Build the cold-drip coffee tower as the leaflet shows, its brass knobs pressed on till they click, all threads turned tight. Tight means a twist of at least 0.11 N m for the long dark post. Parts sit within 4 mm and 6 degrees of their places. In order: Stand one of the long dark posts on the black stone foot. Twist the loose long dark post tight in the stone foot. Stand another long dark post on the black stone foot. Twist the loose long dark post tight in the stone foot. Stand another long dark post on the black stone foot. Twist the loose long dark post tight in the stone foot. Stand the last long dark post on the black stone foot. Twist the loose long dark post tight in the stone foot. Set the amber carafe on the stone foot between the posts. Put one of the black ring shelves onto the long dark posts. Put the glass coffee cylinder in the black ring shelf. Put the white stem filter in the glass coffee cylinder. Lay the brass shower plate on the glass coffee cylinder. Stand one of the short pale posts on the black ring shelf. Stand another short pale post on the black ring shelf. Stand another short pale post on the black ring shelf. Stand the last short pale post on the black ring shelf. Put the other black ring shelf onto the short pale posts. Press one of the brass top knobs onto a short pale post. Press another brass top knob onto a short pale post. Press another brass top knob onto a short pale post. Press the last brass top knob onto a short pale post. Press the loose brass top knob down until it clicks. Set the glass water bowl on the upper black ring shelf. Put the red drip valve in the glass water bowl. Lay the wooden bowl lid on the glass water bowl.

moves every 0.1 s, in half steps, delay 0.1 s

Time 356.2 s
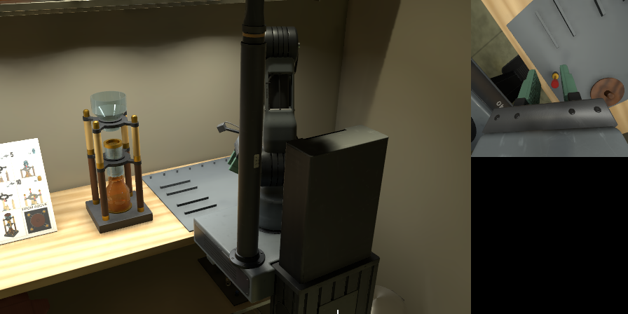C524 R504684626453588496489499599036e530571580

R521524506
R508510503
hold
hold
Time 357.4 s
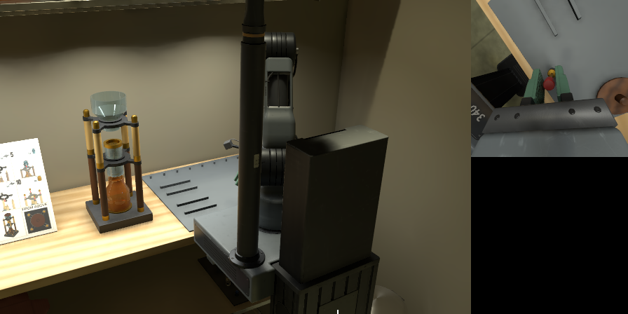C524 R507696627453588495488499599017e531576593

hold
hold
hold
R500470500
R500440500
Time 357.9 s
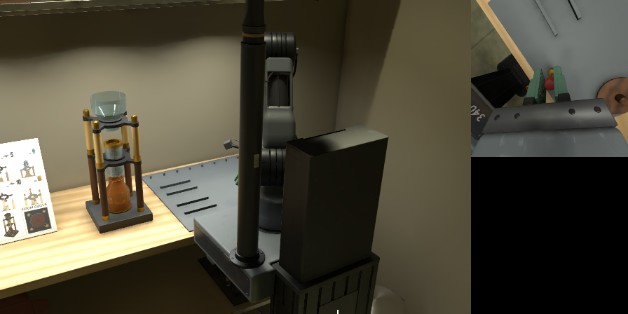C524 R507694627453588494488500599017e531575590

R502426498
R500426500
R494444499500502502500
R483460493499506504500
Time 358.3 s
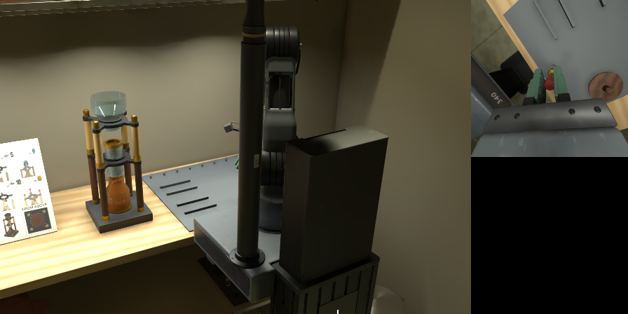C524 R506679627453588495488499599017e531569575

R462450486499510508500
R443430479498516512500
R429416474497520516500
R422408471499522518500
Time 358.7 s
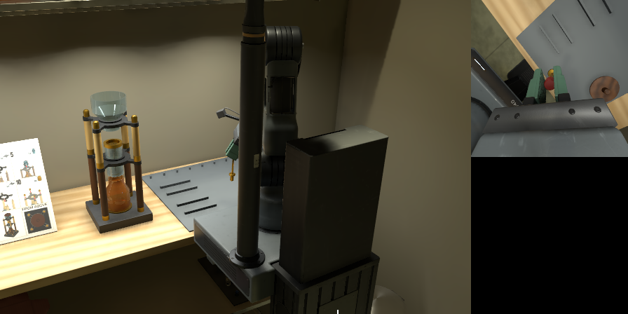C524 R497667623447585499498500600017e530567564

R418406470499522518500
R418404470499522518500
R419404473501522518500
R419404473503522519500
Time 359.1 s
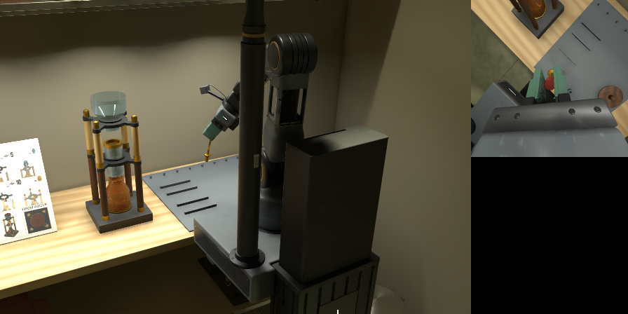C524 R479646616437578509515501599017e535568543

R417404472503522519500
R417404472503524519500
R417402472505524519500
R419402473505522517500
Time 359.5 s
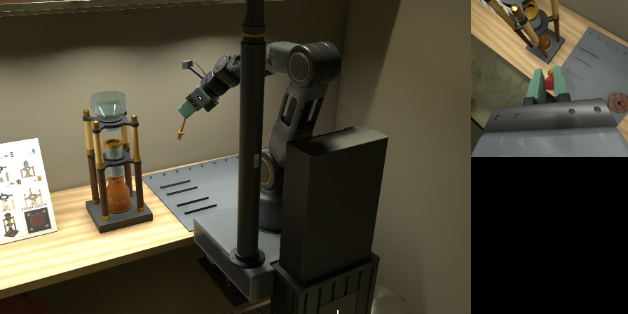C524 R459622608430567524534502594017e550572535

R421406475505520517500
R423410475507520517500
R425412474508520515500
R427414474506520515500
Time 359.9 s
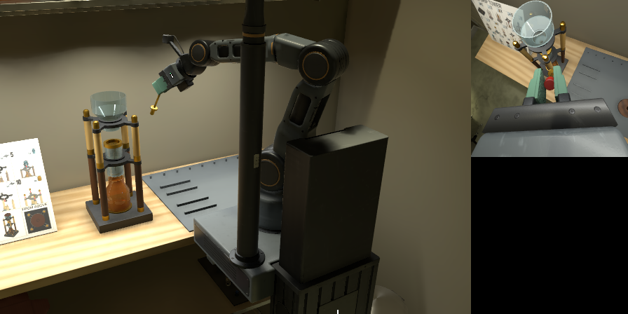C524 R442602602428557538548502588017e553571544

R441430478506518513500
R458452485504512511500
R465474500503508507500
R463494518
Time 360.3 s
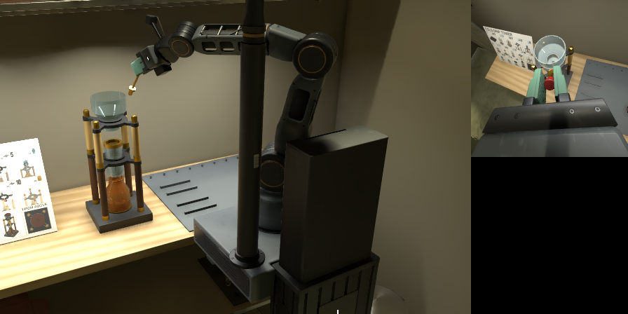C524 R432590599428551547557504582017e548569550

R448508532
R434514542497500495500
R432528544490500486500
R439546541484500475500
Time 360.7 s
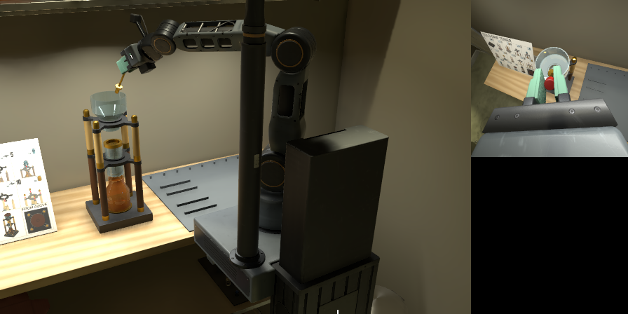C524 R418594607431556546557504582017e532567555

R445556538478500462500
R448560534471500453500
R457558525473500457500
R470548520479500468500
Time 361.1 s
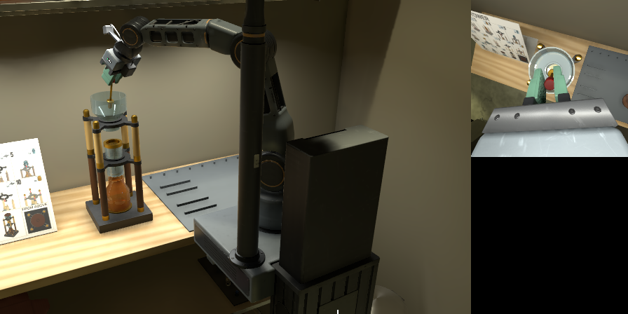C524 R406607614454583532558501582017e508571565

R486540510489500482500
R495542503495500493500
R500532500
hold
